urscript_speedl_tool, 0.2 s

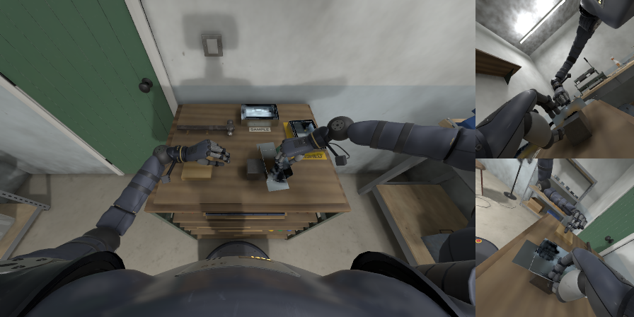R 178 522 325, -14 99 -1, -99 -14 -1, 2, tips 15 38 123, 20 56 125, 8 54 123, -10 43 56, -22 42 51. L -51 498 324, 82 57 1, -57 82 0, 24, tips 15 -27 124, 23 -67 125, 7 -67 126, -10 -40 66, -21 -39 59. Base. Head 0 56. Camera 616, 0 83 56, 100 0 0

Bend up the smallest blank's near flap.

speedl(in_tool([-0.017, -0.022, 0.034, 1.52, 0.00, 0.11]), a=5) # right
rq_move(255) # right
set_thumb([0.000, 0.000, 0.000]) # right
set_index([0.000, 0.000, 0.000]) # right
set_middle([0.000, 0.000, 0.000]) # right
set_ring([0.000, 0.000, 0.000]) # right
set_little([0.000, 0.000, 0.000]) # right
speedl(in_tool([0.002, 0.043, 0.030, 0.24, 0.02, 0.00]), a=5) # left
rq_move(190) # left
set_thumb([0.000, 0.000, 0.000]) # left
set_index([0.000, 0.000, 0.000]) # left
set_middle([0.000, 0.000, 0.000]) # left
set_ring([0.000, 0.000, 0.000]) # left
set_little([0.000, 0.000, 0.000]) # left
set_base([0.000, 0.000, 0.00])
set_head([0.00, 0.00])
